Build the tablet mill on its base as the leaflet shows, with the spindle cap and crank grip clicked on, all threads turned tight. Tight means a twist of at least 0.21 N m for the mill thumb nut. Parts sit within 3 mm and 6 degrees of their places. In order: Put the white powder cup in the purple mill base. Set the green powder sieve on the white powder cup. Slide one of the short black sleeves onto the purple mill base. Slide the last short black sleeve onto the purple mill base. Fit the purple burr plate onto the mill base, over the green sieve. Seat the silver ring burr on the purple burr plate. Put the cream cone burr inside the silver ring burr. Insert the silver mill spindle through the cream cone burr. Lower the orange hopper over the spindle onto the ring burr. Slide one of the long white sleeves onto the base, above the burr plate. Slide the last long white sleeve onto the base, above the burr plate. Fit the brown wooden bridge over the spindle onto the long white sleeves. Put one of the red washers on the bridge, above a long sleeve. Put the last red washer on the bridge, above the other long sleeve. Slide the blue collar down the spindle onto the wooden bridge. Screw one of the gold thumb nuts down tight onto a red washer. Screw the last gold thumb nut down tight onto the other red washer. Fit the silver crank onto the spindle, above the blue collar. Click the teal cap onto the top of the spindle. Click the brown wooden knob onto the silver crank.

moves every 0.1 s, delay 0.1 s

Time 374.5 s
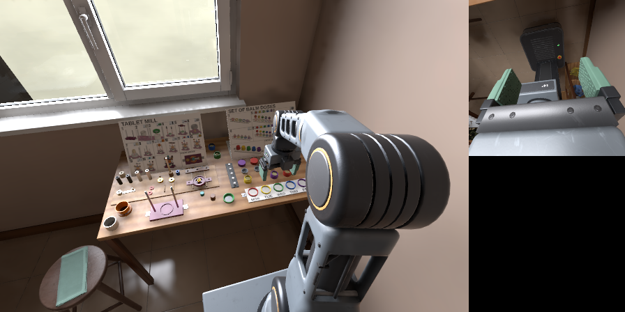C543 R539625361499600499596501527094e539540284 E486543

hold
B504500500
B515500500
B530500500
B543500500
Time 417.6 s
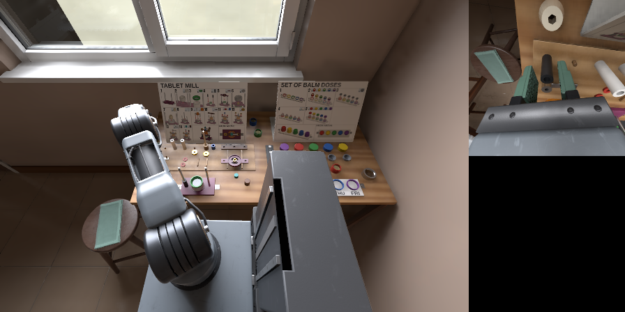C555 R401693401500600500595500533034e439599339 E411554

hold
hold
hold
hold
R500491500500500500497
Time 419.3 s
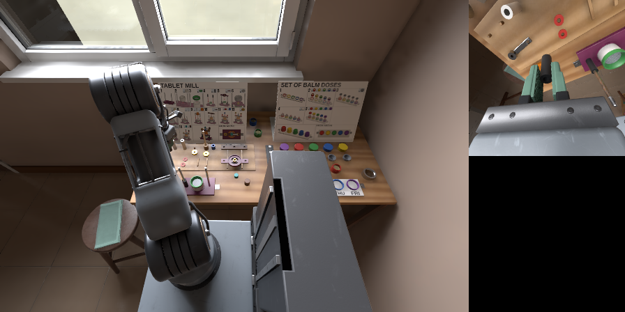C555 R433667379499600500590501457017e457557323 E411554

R539481471499528500500
R539481471499529500500
R540481471499529499500
R540480471499528499500
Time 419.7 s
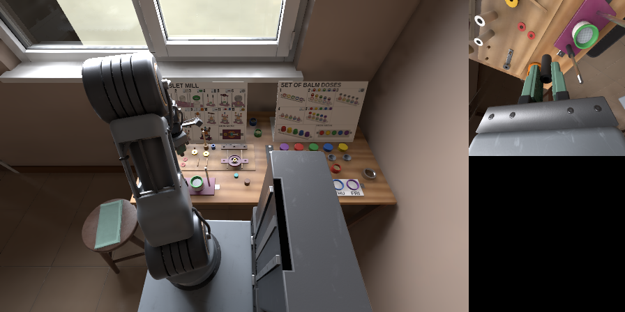C555 R448660369499600500569501428017e466546312 E411554

R539481472499528500500
R538483473500528500500
R535487474500525499500
R526495481499518499500
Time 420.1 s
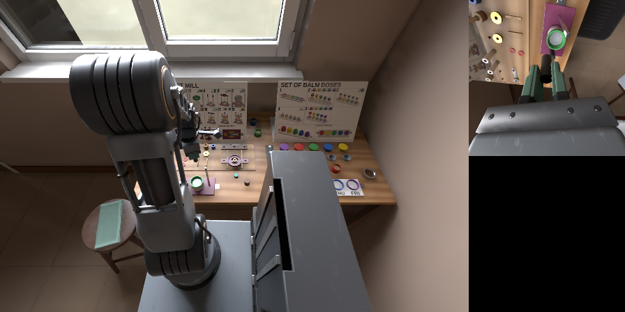C555 R467651356499600500529501404017e474539298 E411554

R516503489499511500500
R507505496500506500500
hold
R500500500500500499500
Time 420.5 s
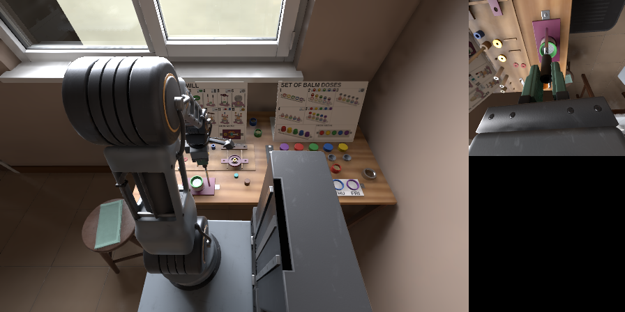C555 R475651350499600500511500401017e477538294 E411554

hold
hold
hold
R500502500
R501504501
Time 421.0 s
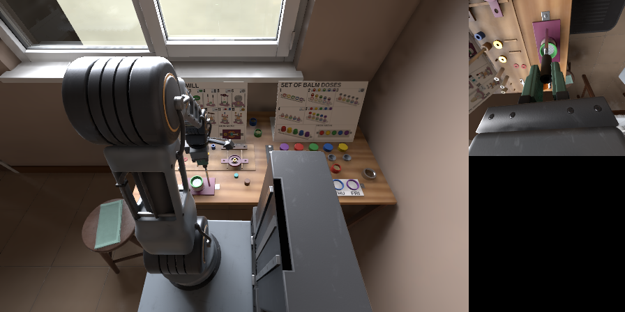C555 R475651351500600500511500401017e477538294 E411554

R501506500
R500506500
R500506500
R500506500
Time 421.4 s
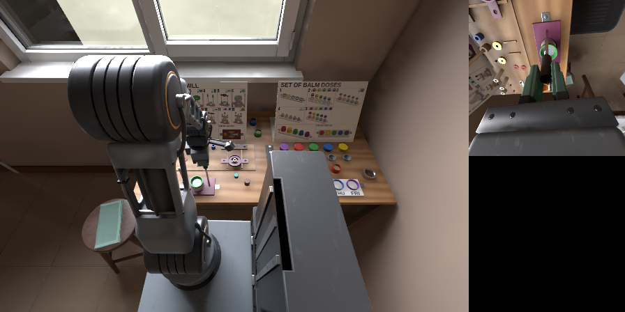C555 R475653351500600500511500401017e477538296 E411554

R500506500
R500505500
R500503500
hold
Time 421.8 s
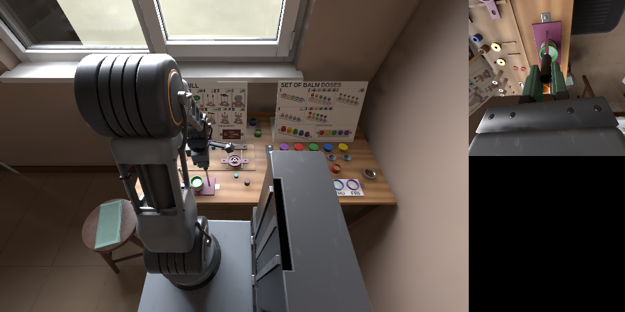C555 R475655351500600500511500401017e477539298 E411554

hold
R499511500500500501500
R499522500499500502500
R499525500499500508500
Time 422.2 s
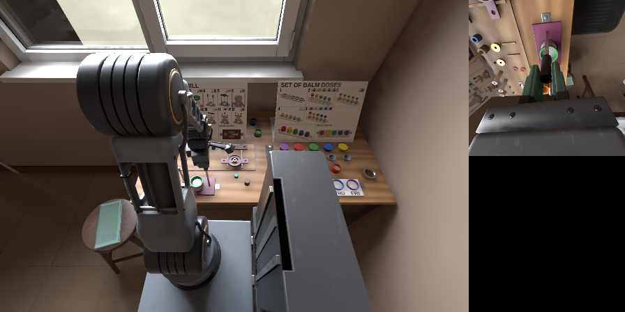C555 R475657351499600500511500401017e477540300 E411554

R499521500499500513500
R500517499499500516500
R499515500498500518500
R499514500498500519500
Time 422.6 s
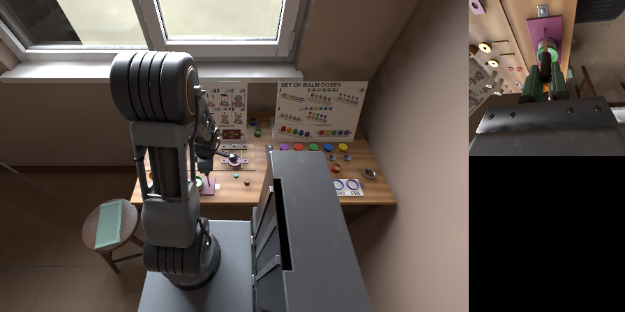C555 R475667351483599498511500401017e480544309 E411554

R499514499498500519500
R499513500499500519500
R498513500499500519500
R498513500499500518500
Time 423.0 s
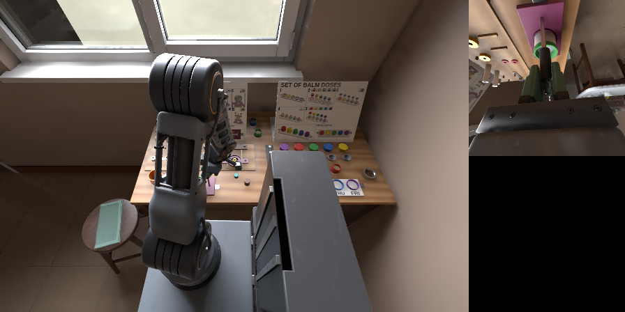C555 R474672351457590495510500401017e488551318 E411554

R499513500499500517500
R499518499499500513500
R500524500499500508500
R500528500
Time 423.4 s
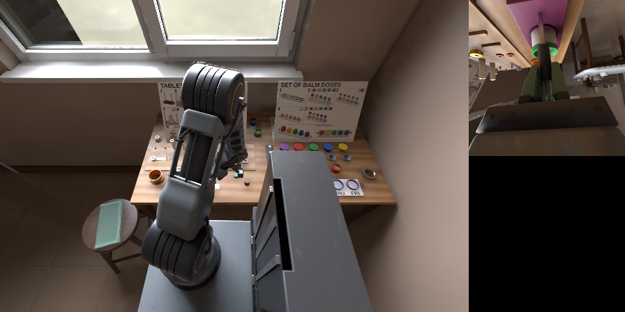C555 R474679351437577494510500401017e496560327 E411554

R500528500
R500521500
R500513500
hold
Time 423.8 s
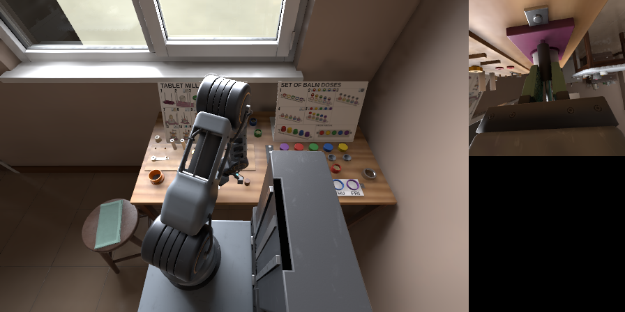C555 R474690351434575493510500401017e500570334 E411554

R500502500
hold
hold
R500500500
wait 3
R500500500500500500510
hold
hold
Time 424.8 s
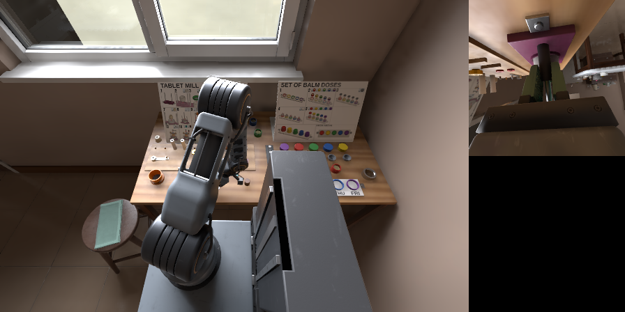C555 R474691351434575493510500401017e500571334 E411554

hold
hold
hold
R502497500500500500540
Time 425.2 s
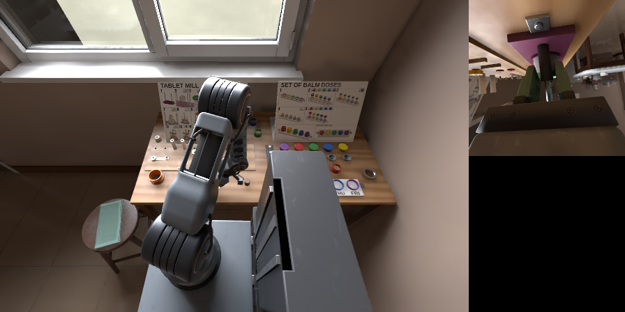C555 R474691351435575493510500401027e500571334 E411554

R509490501500500500540
R512480501500500500540
R508469501500500500537
R502459500
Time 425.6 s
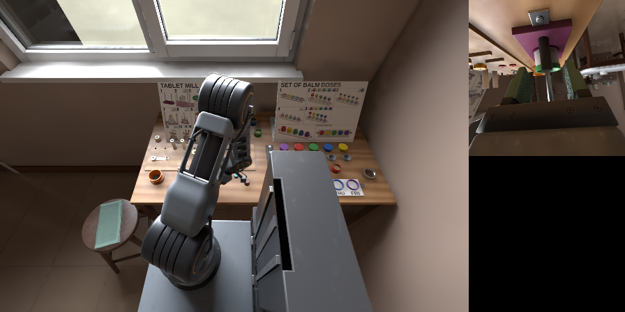C555 R477687352434575493510500401054e501568332 E411554

R500451500
R501450500500499499500
R503455504501497498500
R508470510502494494500
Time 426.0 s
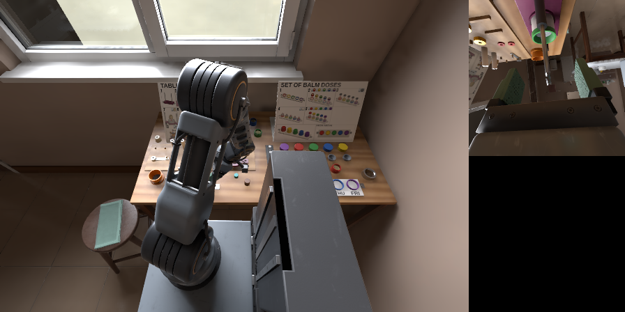C555 R478665352435576493511500401082e496554320 E411554

R516493520504490488500
R523513529506487483500
R528526536508484479500
R530532538509483477500
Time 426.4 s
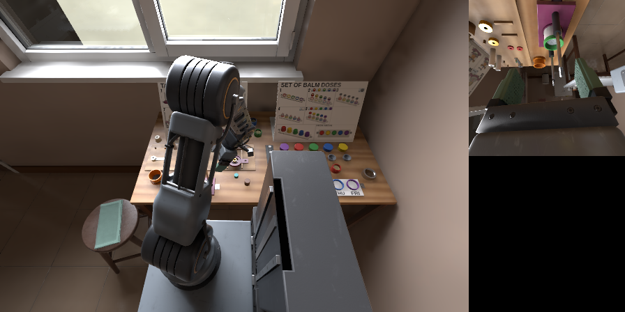C555 R485664361453587490527504404082e493551317 E411554

R531534539509482476500
R531535538509483477500
R528537536509484479500
R523537529507487483500
